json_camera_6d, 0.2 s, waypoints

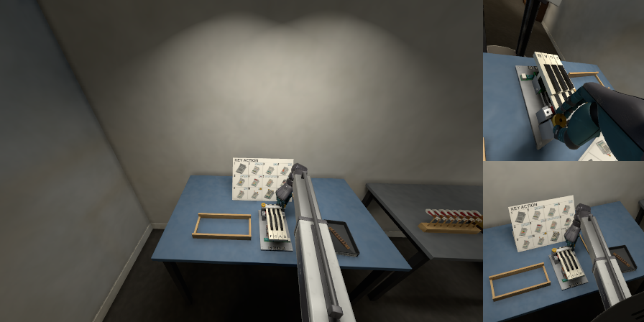R 255 263 970, 7 81 58, -83 37 -41, 19, tips 14 29 122, 24 63 123, 7 64 123, -9 30 73, -17 30 63. Base. Camera 872, 0 -83 -56
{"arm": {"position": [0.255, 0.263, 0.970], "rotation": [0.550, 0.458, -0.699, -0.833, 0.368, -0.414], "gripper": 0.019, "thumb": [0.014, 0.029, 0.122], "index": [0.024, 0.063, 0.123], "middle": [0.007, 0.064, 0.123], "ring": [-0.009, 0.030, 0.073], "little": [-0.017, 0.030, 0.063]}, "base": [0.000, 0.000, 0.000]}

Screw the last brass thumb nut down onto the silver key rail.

{"arm": {"position": [0.255, 0.263, 0.970], "rotation": [0.154, 0.543, -0.826, -0.985, 0.148, -0.086], "gripper": 0.004, "thumb": [0.018, 0.048, 0.116], "index": [0.022, 0.053, 0.121], "middle": [0.006, 0.055, 0.119], "ring": [-0.009, 0.029, 0.069], "little": [-0.016, 0.030, 0.059]}, "base": [0.000, 0.000, 0.000]}
